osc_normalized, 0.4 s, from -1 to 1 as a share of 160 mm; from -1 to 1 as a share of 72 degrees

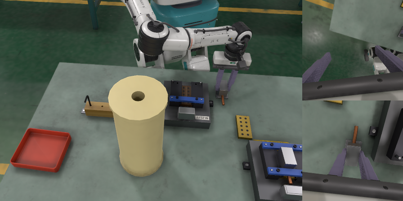R 381 36 34, 0 0 -100, -43 -90 0, 34. L 398 363 293, 0 0 -100, 0 -100 0, 128. Base. Camera 952 -484 790, -61 22 -76, 34 94 0

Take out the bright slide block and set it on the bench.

[-0.003, -0.003, -0.016, 0.000, 0.000, 0.000, 0.29, 0.000, 0.000, 0.000, 0.000, 0.000, 0.000, -1.00, 0.000, 0.000, 0.000]
